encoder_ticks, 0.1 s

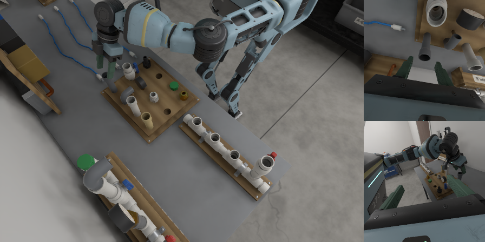R joints 53 42 17 127 -62 82 -22, 392 -231 1147, 20 96 -18, 98 -21 -1, 110. L joints 119 0 -82 61 -119 87 -115, 669 -19 993, 47 5 -88, -10 100 1, 56. Torso joints 396. Base. Camera 754 592 1637, -24 -38 -89, -79 61 -5
2656,2522,2241,3490,1339,2977,1799,110,3398,2047,1119,2742,696,3033,744,56,396,0,0,2048

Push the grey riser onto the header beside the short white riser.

2656,2521,2241,3490,1339,2977,1799,110,3392,2046,1116,2737,693,3026,743,56,396,0,0,2048
